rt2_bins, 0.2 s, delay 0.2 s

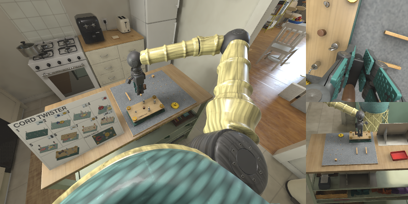R 623 -299 1051, -1 0 -100, 99 -11 -1, 17. Base. Head -36 50. Camera 113 -46 1594, 52 -38 -76, -59 -81 0

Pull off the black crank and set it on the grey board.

0 153 101 122 128 128 128 255 128 128 128 128 128
